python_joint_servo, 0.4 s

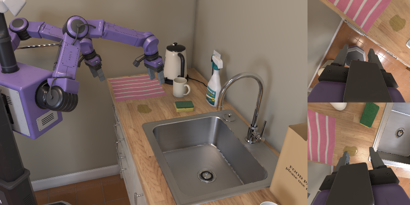R joints 146 -13 -38 93 52 -66 -2, 539 -424 1101, 18 -13 -98, -37 -93 5, 63. L joints 120 5 75 90 86 82 -144, 469 -105 1070, 22 -15 -96, -37 -93 6, 63. Torso joints 760. Camera -614 -1031 1751, 75 41 -52, 48 -88 0
right.servo_j([2.549, -0.235, -0.671, 1.618, 0.905, -1.156, -0.038])
right.gripper.move(0.063)
left.servo_j([2.097, 0.092, 1.308, 1.562, 1.496, 1.425, -2.516])
left.gripper.move(0.063)
torso.move(0.760)

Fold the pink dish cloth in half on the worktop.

right.servo_j([2.289, -0.241, -0.610, 1.393, 0.839, -0.912, 0.292])
right.gripper.move(0.053)
left.servo_j([1.972, 0.031, 1.269, 1.525, 1.363, 1.171, -2.561])
left.gripper.move(0.053)
